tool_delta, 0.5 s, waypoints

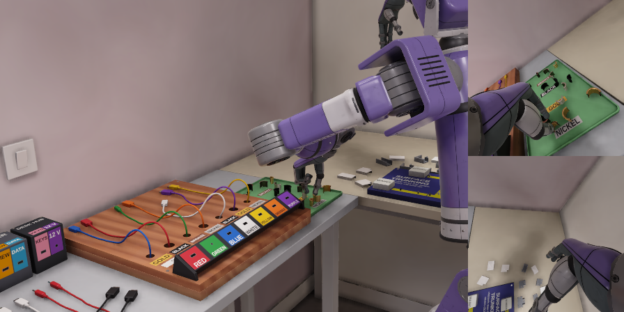R 520 207 1940, 9 88 -47, -22 47 85, 96, tips 15 -12 123, 21 106 124, 4 106 125, -13 107 122. L 198 592 1567, 4 100 -3, 80 -5 -59, 4, tips 15 -33 125, 16 -61 125, 6 -43 74, -10 -40 66. Base. Camera 645, -1 29 96, 100 5 0

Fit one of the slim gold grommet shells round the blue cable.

L501499526500500500499t500500500i500500500m500500500r500500500 B500500500
